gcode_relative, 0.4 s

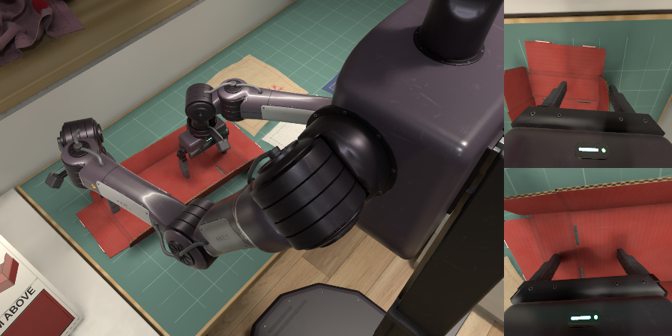R 506 -6 15, 1 0 -100, 11 99 0, 110. L 585 240 43, 0 0 -100, 99 -11 0, 80. Base. Camera -75 503 979, 39 -47 -79, -74 -67 3

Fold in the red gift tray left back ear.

T2 G91 G1 X-29.4 Y-5.0 Z0.0 A0.0 B0.0 C0.0 S79.6
